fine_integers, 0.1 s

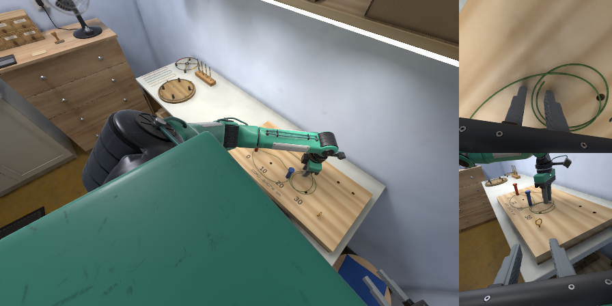R 429 -197 152, 30 91 -28, 95 -32 0, 41. L 614 168 51, 0 1 -100, -78 -62 0, 26. Base. Camera 97 57 780, 34 46 -82, 80 -60 0
42862,-19698,15160,-16769,-12133,-12639,4052,61427,16820,5141,-28212,13668,104,2579,0,0,0

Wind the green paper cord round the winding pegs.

42871,-19700,15152,-16775,-12141,-12634,4052,61432,16831,4756,-28196,13683,88,2579,2,-1,2
